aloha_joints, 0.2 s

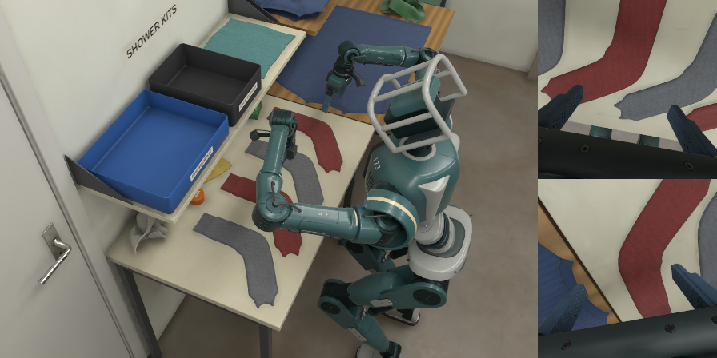R joints 77 80 -60 118 -80 93 -131, 384 -328 894, 12 19 -97, 15 97 21, 110. L joints 107 30 -87 104 -73 98 -104, 408 84 940, 0 0 -100, 0 -100 0, 110. Torso joints 246. Base. Camera -55 1169 2255, 28 -59 -76, -91 -41 -1
[1.863, 0.524, -1.512, 1.818, -1.273, 1.704, -1.820, 1.00, 1.336, 1.400, -1.052, 2.065, -1.389, 1.625, -2.294, 1.00, 0.246, 0.000, 0.000, 0.000]

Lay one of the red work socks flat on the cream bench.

[1.861, 0.525, -1.511, 1.819, -1.275, 1.704, -1.819, 1.00, 1.482, 1.336, -1.191, 2.075, -1.422, 1.641, -2.277, 1.00, 0.246, 0.000, 0.000, 0.000]
